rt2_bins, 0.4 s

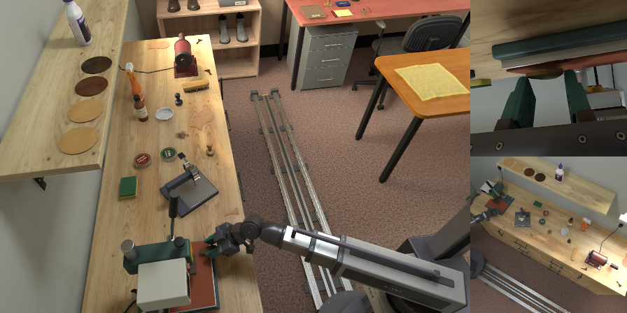R 647 -257 61, 77 -1 -63, 1 100 0, 37. Base. Camera 615 199 1077, -8 -64 -76, -99 15 -2

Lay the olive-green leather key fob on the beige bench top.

0 126 128 128 128 127 128 160 128 128 128
